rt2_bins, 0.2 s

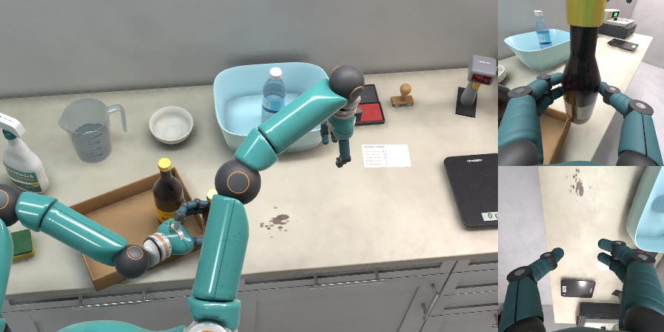R 488 -549 271, 1 -2 -100, 99 15 1, 51, tips 0 -35 145, 12 33 146, -12 33 146. L 398 -258 165, 58 -76 -30, -80 -60 0, 47, tips 0 32 145, 12 -32 147, -12 -32 146. Camera -491 -222 1630, 57 -8 -82, -10 -99 2

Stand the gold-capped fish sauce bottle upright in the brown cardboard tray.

0 128 128 128 128 128 128 152 128 128 128 128 128 128 128 128 128 122 164 129 128 127 116 191 128 128 128 128 128 128 128 128 128
